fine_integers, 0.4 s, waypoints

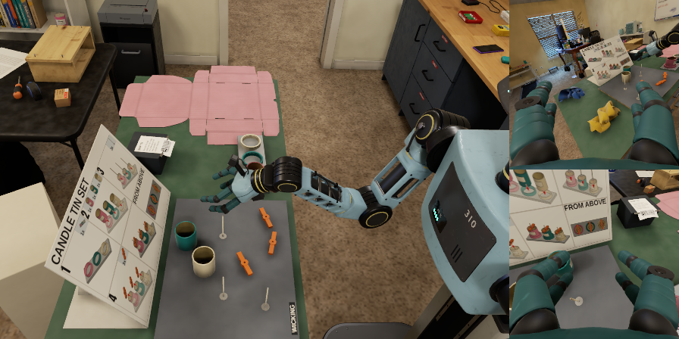R 602 -229 142, 78 -26 -57, -31 -95 1, 66, tips 19 -41 131, 19 41 131, -19 41 131, -19 -41 131. L 381 309 286, 82 -55 -16, -58 -78 -24, 112, tips 19 66 131, 19 -66 131, -19 -66 131, -19 66 131. Base. Camera 557 478 920, -5 -71 -70, -100 3 5
60242,-22943,14247,26222,-4100,13770,6555,1857,-4115,13092,1857,4060,13062,-1857,4060,13094,-1857,-4060,13081,38091,30900,28574,20392,-9169,18755,11170,1856,6612,13103,1857,-6615,13100,-1857,-6615,13100,-1857,6616,13100,0,0,0

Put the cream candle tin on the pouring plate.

62063,-16425,14469,27881,704,15002,6543,1857,-4128,13093,1857,4082,13063,-1857,4027,13090,-1857,-4005,13082,38096,30903,28574,20388,-9180,18768,11170,1856,6612,13103,1857,-6616,13100,-1857,-6616,13100,-1857,6616,13100,-7,-3,0
